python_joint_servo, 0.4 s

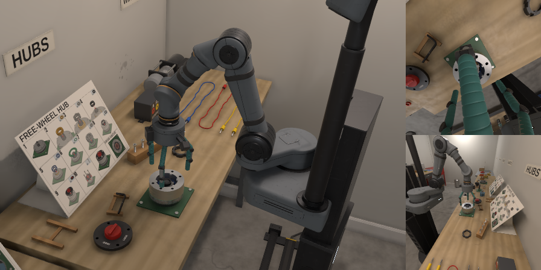R joints -57 43 13 130 -11 43 -16, 406 199 109, 1 0 -100, 34 -94 0, 125. Torso joints 779. Base. Camera -206 1168 1013, 38 -75 -55, -87 -49 7
arm.servo_j([-1.003, 0.755, 0.225, 2.264, -0.198, 0.751, -0.286])
arm.gripper.move(0.125)
torso.move(0.779)
base.move(0.000, 0.000, 0.000)

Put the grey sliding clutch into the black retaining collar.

arm.servo_j([-0.853, 0.825, 0.191, 2.217, -0.231, 0.855, -0.241])
arm.gripper.move(0.085)
